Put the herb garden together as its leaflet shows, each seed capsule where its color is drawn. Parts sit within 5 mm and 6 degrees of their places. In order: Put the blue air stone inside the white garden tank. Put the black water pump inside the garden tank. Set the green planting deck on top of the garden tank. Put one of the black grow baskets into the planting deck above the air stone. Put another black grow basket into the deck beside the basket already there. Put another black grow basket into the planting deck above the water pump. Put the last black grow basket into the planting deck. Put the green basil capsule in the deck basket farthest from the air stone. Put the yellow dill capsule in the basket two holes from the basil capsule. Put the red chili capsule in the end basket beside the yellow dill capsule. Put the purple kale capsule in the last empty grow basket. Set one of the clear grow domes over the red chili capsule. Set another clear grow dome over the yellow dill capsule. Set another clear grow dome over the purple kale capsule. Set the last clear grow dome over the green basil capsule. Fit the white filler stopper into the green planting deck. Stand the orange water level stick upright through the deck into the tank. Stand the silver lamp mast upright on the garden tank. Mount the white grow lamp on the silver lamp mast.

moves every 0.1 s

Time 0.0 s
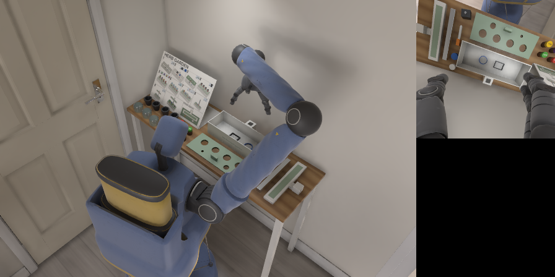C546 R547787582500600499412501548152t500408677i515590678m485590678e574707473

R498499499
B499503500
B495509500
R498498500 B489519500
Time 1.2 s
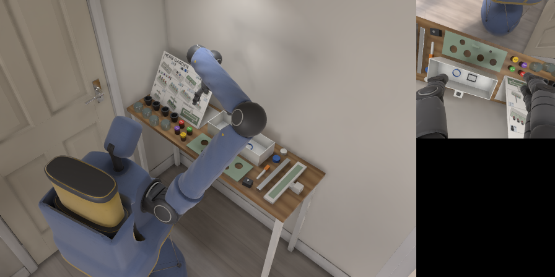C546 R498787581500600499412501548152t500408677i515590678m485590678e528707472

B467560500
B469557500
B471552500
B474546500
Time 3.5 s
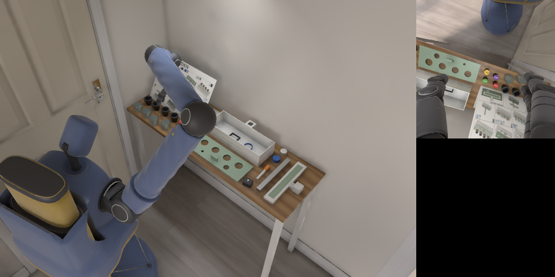C546 R458787580500600499412501548152t500408677i515590678m485590678e486705472

Re509496501
Re509495501
R498500500e509495502
Re510494502
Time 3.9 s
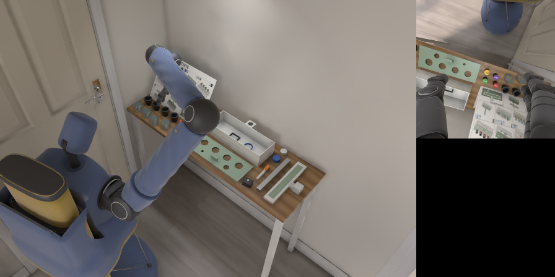C546 R458787581500600499412501548152t500408677i515590678m485590678e489703473

Re511494502
Re512493502
Re512493503
Re512492503
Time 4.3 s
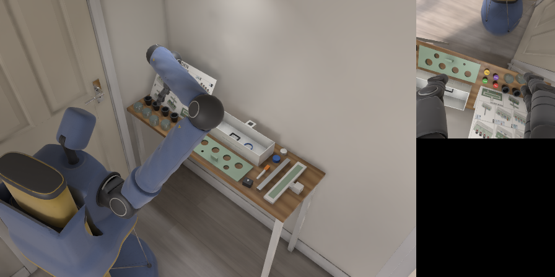C546 R458787581500600499412501548152t500408677i515590678m485590678e492699474

Re512492503
Re512491504
Re513490504
Re513489504
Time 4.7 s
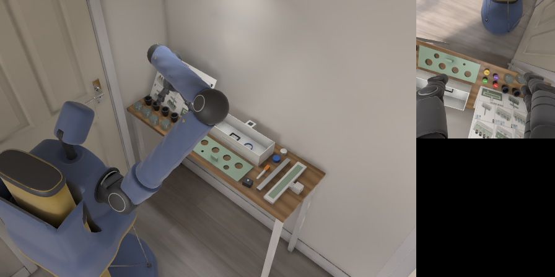C546 R458787580500600499412501548152t500408677i515590678m485590678e496694476

Re513489504
Re513489505
R499499500e512489505
Re512489505
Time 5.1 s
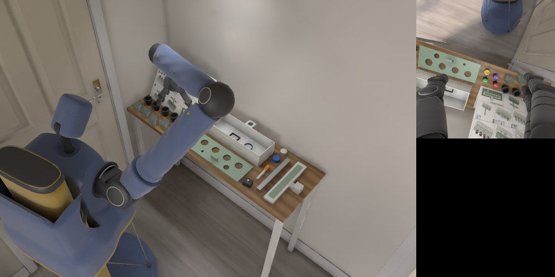C546 R458787581500600499412501548152t500408677i515590678m485590678e501689478

Re512489506
Re512489506
Re511489506
Re510489506
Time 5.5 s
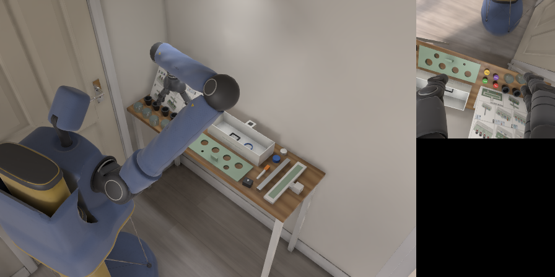C546 R458787580500600499412501548152t500408677i515590678m485590678e504683481

Re510489506
Re510489506
Re509489507
R499498500e509489507
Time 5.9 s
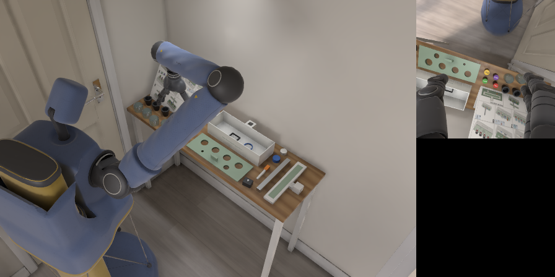C546 R458787580500600499412501548152t500408677i515590678m485590678e507678484

Re509489507
Re509489507
Re509489507
Re509489508
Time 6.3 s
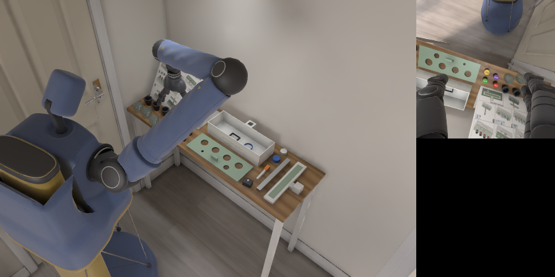C546 R458787581500600499412501548152t500408677i515590678m485590678e510672487

Re509489508
Re508489508
Re508489508
R498498500e508490508
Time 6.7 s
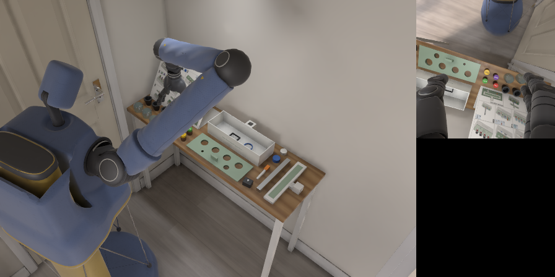C546 R458787581500600499412501548152t500408677i515590678m485590678e513666491

Re508490509
Re507489509
Re507489509
Re507490509
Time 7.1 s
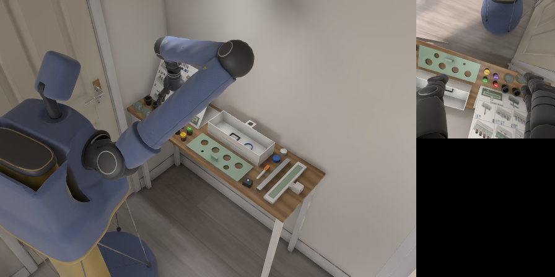C546 R458787580500600499412501548152t500408677i515590678m485590678e516660496

Re507490509
Re507490509
Re507490509
Re506491509
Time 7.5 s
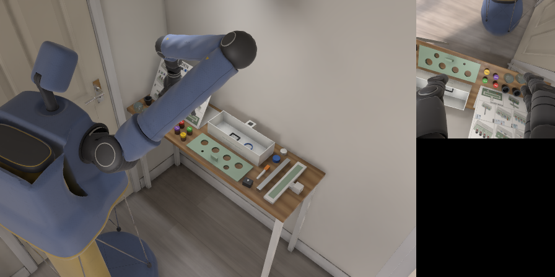C546 R458787580500600499412501548152t500408677i515590678m485590678e517656500

Re506492508
R499498500e505494507
Re505495506
Re505496505
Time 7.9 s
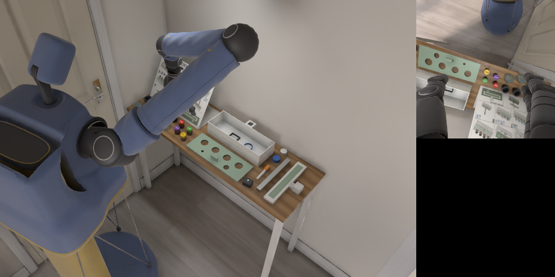C546 R458787580500600499412501548152t500408677i515590678m485590678e518652504

Re504496505
Re504496505
hold
Re504498503
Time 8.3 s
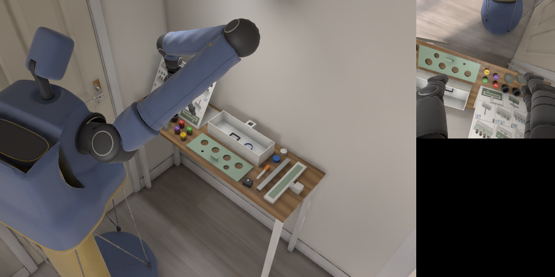C546 R458787580500600499412501548152t500408677i515590678m485590678e519650506

hold
Re503498503
R498499499
hold
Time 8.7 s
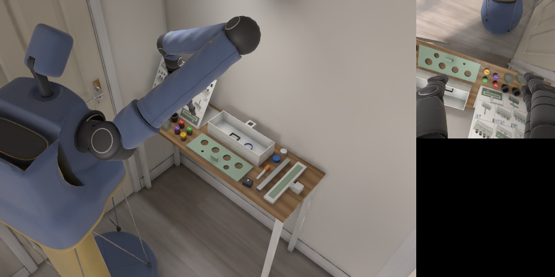C546 R458787581500600499412500548152t500408677i515590678m485590678e520648507

Re503501500
hold
hold
hold
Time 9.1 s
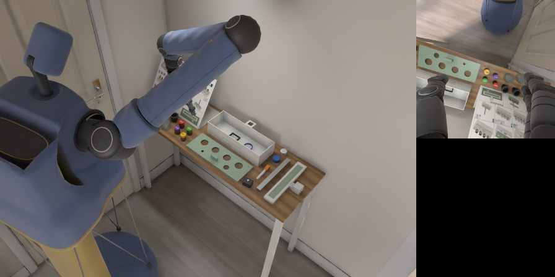C546 R458787580500600499412500548152t500408677i515590678m485590678e520648508

hold
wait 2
Re503501502
R498499500e504499504
Re504497506
